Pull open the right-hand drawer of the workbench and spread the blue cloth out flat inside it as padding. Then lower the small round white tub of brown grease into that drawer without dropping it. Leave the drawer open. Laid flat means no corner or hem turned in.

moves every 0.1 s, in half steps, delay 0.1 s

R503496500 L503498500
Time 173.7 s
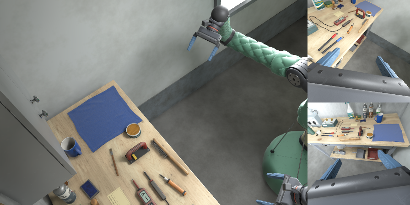C556 R520784508448556436420494560110e575856608 L571805346431561538550502587110e690855279

R503494500 L503494500
R503486500e500488500 L504486498e494492503
R504474498e500476500 L504474498e496480502
R506464500e501464501 L504464498e496470502
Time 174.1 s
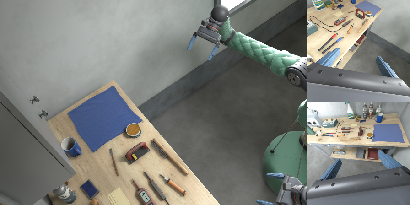C556 R519781508448556436420495560110e575854608 L571802346431561538550502587110e690853279

R506454500e500456503 L504456501e493464502
R503444500e499446501 L503446500e490456502
R503442500e497444500 L503442500e490452502
R503450500e500450500 L504448498e493456502
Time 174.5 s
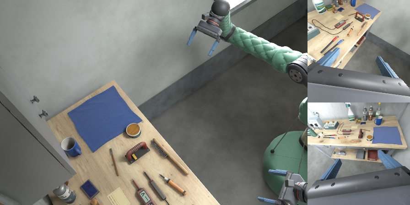C556 R519771508448556436421495560110e575844608 L571792346431561538550502587110e689843279

R504454498e500456500 L503456500e494460503
R504454498e500454500 L503456500e496460502
R504456498e501458501 L503456500e496462502
R503454500e501456501 L504454498e494462503
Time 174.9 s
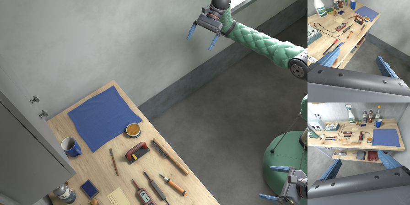C556 R520763508448556436420495560110e575835608 L571783346431561538550502587110e689834278

R504450501e500452500 L504452498e494458503
R506452500e500454500 L504454498e496458502
R504450498e500452500 L503452500e493458502
R504450498e500452500 L503452500e493458502
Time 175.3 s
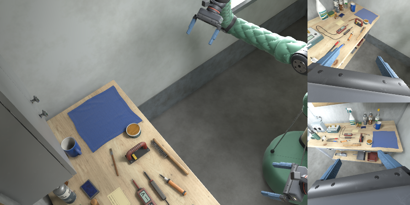C556 R520753508448556436420495560110e575825608 L571774346431561538550502587110e689825279

R503452500e501452501 L503452500e494458503
R503452500e501452501 L506452500e494458503
R503450500e501450501 L506450500e494456503
R506450500e500452500 L503450500e494456503
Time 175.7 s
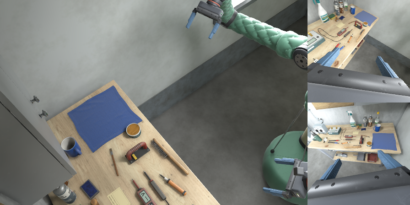C556 R519743508448556436420495560110e575816608 L571764346431561538550502587110e689815279

R506450500e500452500 L503450500e493456502
R504450498e500452500 L503452500e494458503
R503454500e501454501 L504456498e497460503
R504464498e503466500 L504466498e500466503
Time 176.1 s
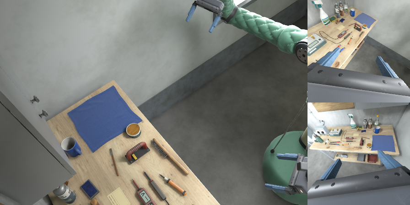C556 R519735508448556436420495560110e575809608 L571756346431561538550502587110e689808279

R506476500e503476500 L506476500e497478503
R504486498 L503486500
R503494500 L503494500
hold
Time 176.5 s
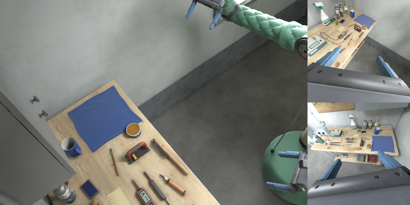C556 R520731508448556436420495560110e575804608 L571752346431561538550502587110e690803279

hold
hold
R500508497497502497460
R493526493494504495460
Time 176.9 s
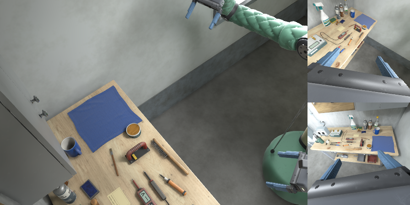C556 R519731508448556436421495560110e575804608 L571752346431561538550502587110e690803279

R481554488490506490460
R472574483485510486500
R467588480482512481460
R465592479481512479474
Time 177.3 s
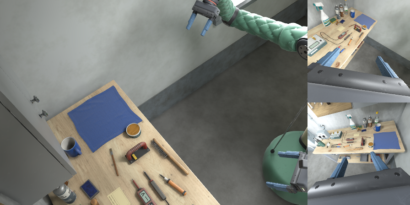C556 R513747505449555434425509566070e578817606 L571752346431561538550502587110e690803279

R465594479481512479500e529566492
R465594479480512481500e532564492
R465596479481514479500
R465598479481514479500
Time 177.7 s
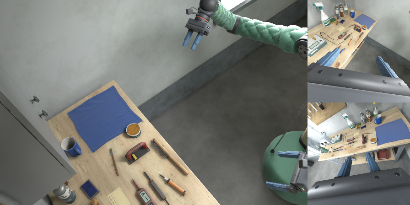C556 R506764501451553431432527569044e583828605 L571752346431561538550502587110e690802279

R462596479481514479500
R464594480481512482500
R464594480481512482500
R465596479481512479500
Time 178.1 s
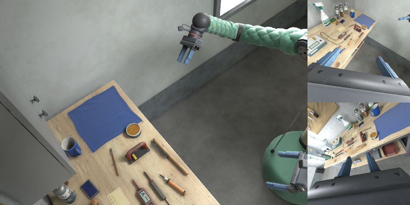C556 R498785497452551428444545569044e590841601 L571752346431561538550502587110e690803279

R462596479481514479500
R462596479481514479500
R462598479481514479500
R462594479481512479500
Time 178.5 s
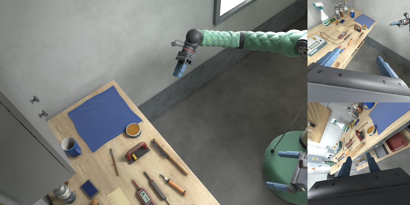C556 R489806492453548426459562567044e595853596 L571752346431561538550502587110e690803279

R462594479481512479500
R465594479481512482500
R464594480481514482500
R462596479481514479500
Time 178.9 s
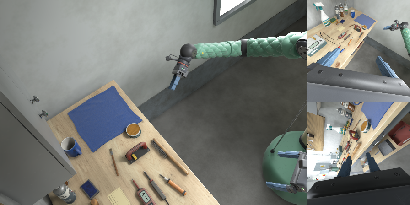C556 R481827488453544424474576560044e600864588 L571752346431561538550502587110e690803279

R462594479481514479500
R462596479481512479500
R461596480481514479500
R461596480481514479500
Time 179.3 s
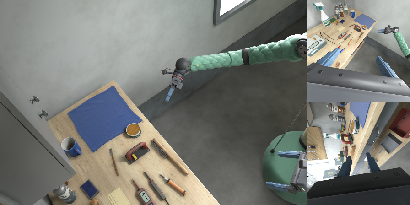C556 R472847483452540422491586550044e603874579 L571752346431561538550502587110e690802279

R462596479482514481500
R464592480482512481500
R464592480482512481500
R467580483482512484500e495534435
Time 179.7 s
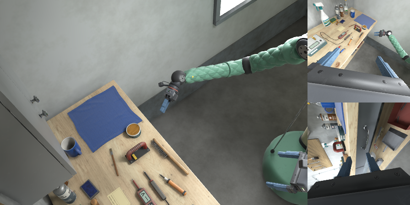C556 R463870479450536421510593536044e604884565 L571752346431561538550502587110e690802279

R474562487487510488500
R486538492491506492500
R494516497
hold
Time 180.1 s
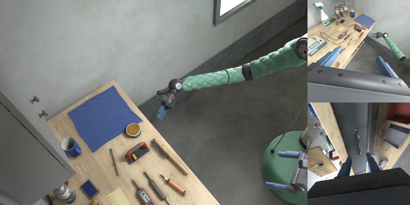C556 R459880477449534421518594529044e605887559 L571752346431561538550502587110e689802279

R501496501500502500500
hold
hold
R503494500
hold
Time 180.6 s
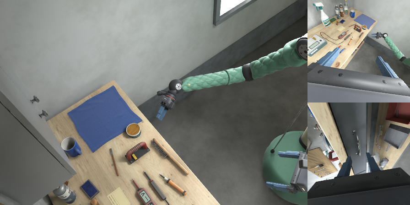C556 R459880477449534421519594529044e605888558 L571752346431561538550502587110e689802279

R500498492500500500496
R496504477
R486512457
R475522433 L504498498
R466526422
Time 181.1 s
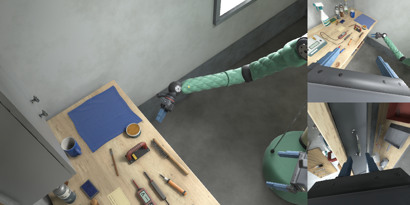C556 R457882472449534421519594528040e603888555 L571752346431561538550502587110e689802279

R462528421e452504425
R464522433e455502431
R471516449e464498445
R482510467501500501460e472496460
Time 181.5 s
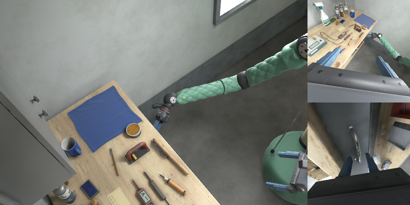C556 R448889456449534421519594528040e594889541 L570752346431561538550502587110e689802279

R491504481 L504496501
R497498492
hold
hold
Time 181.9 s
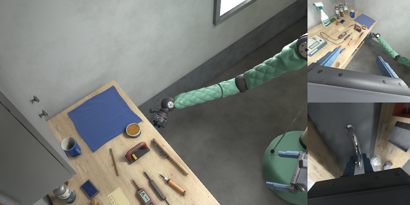C556 R446891452449535421519594529015e592889538 L571752346431561538550502587110e690802279

hold
R501494499
hold
hold
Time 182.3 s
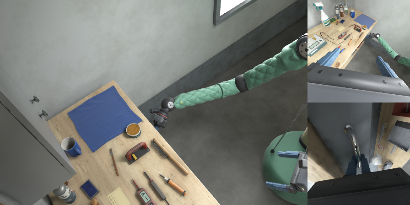C556 R446891452449534421520594528014e593889538 L571752346431561538550502587110e690802279

R509494503 L496504510504498498460
R519494509 L484514523510496495460
R538494524 L465530544517494494460
R559494539 L450540560524492492465
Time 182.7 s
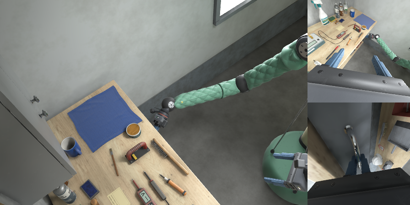C556 R448891454448533421520594527013e595890540 L566756350432561541547495588067e686804280

R583494558 L440548573528490491500
R593494565e570512560 L440546576529488489500
R596494567e576510560 L436552577529488486500
R594494566e577504558 L435552573531488488500
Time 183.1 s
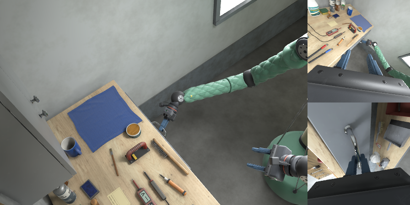C556 R465891466448534422520594527013e611893552 L553766366433557547539473588050e673813288

R596494567e580500561 L432554573531488488500
R596494567e581496559 L435552573529488489500
R596494567e584494556 L436552574529488489500
R599494567e587490554 L433550575529488489500
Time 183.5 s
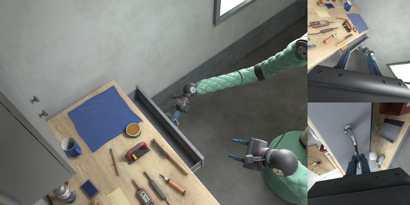C556 R484891480448534422520594527013e631893564 L538778381434552554529452583050e661823298

R600494569e590488551 L435552576531488488500
R599494570e591484546 L433550575531488488500
R597494569e591482543 L435552573531488488500
R596494567e590480538 L435550573529488489500
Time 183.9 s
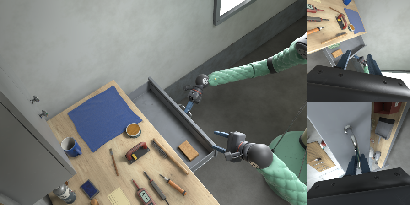C556 R502891492448534421520594527013e647891572 L526787395434547559518435573050e652832308

R596494567 L435550573529488489500
R596494567 L432550573529488489500
R584494559 L433550572529488489500
R573494551 L435550573531488488500
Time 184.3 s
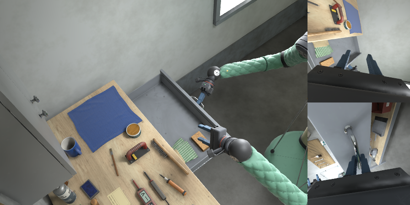C556 R522891508448534421520594527013e673885580 L509800412433539563505418557050e641844328

R555494538 L433550572531488488500
R542494528 L432552573531486488500
R526494516 L432552573529486489500
R516494509 L433550572529488489500
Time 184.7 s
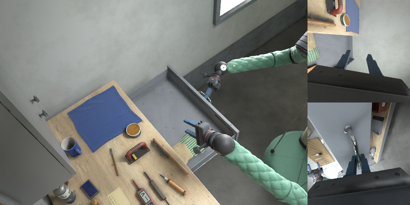C556 R530890513448533421520594527014e682883581 L495811428431532565492408537050e634853347

L437544567527488489500
R513494507504498501500 L444540563527488489500
L459530550521492492500
L473518532513494495500
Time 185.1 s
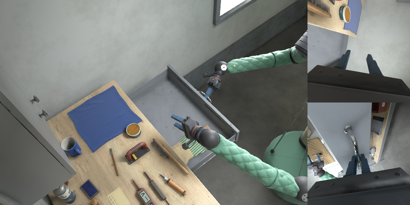C556 R530890513448534421520594527013e683882581 L482821441428525565483403519050e630858364

L489504512507496498500
L500498503503498500500
hold
hold
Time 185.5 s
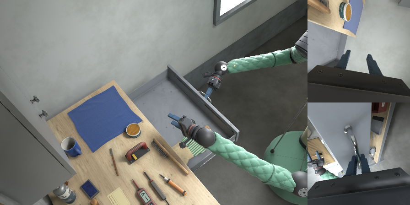C556 R530890513448534421520594527013e683882582 L480822443428524565482403516050e629859366

L503494500
hold
R513494507503498503531
hold
hold
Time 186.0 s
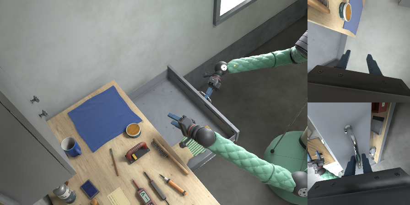C556 R531890514448533421520594527030e683882581 L480822443428524565482403516050e629859366

R501500501504498501500
R500500503 L500500500
R504496507
R515484519
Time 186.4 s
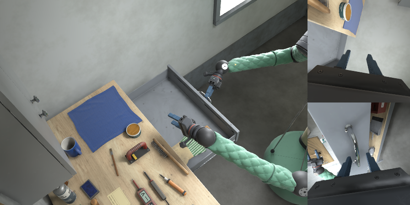C556 R532890515449535421519594529044e684881583 L480822443428524564482403516050e629859367

R527472533e516486512 L504494498
R528452537506500500500e514476526
R522432532513500498500e499462545
R508414518518500498500e471454563
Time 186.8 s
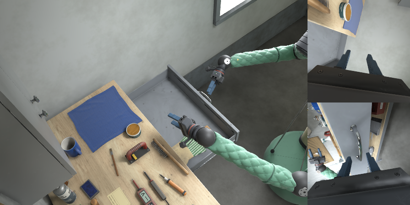C556 R537881522449538423519592533044e688876588 L481822443428524564482403516050e629859366

R493404502524498498500e443450573
R477402484527498498500e411454572
R462406473527498498500
R446420464525500496514
